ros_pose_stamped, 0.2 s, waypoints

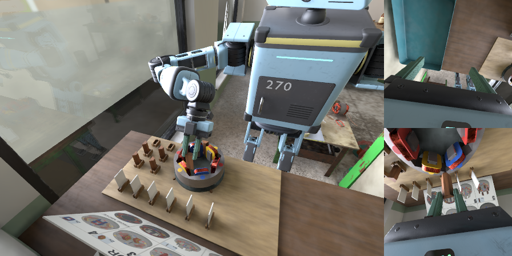R 477 -287 1035, 50 -1 -87, 1 100 -1, 27. L 530 372 1228, 0 0 -100, 0 -100 0, 110. Base. Camera 840 -101 1474, -71 -33 -63, -39 92 -5
right_pose: {position: {x: 0.4774, y: -0.2866, z: 1.0350}, orientation: {x: 0.006, y: 0.966, z: -0.006, w: 0.259}}
right_gripper: {position: 0.0269}
left_pose: {position: {x: 0.5299, y: 0.3715, z: 1.2283}, orientation: {x: 1.000, y: -0.001, z: -0.001, w: 0.002}}
left_gripper: {position: 0.1100}
base: {forward: 0.0000, left: 0.0000, turn_left: 0.000}

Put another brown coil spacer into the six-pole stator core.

right_pose: {position: {x: 0.4772, y: -0.2857, z: 1.0269}, orientation: {x: 0.002, y: 0.965, z: -0.004, w: 0.263}}
right_gripper: {position: 0.0002}
left_pose: {position: {x: 0.5297, y: 0.3714, z: 1.2285}, orientation: {x: 1.000, y: -0.001, z: -0.001, w: 0.002}}
base: {forward: 0.0001, left: 0.0000, turn_left: 0.000}
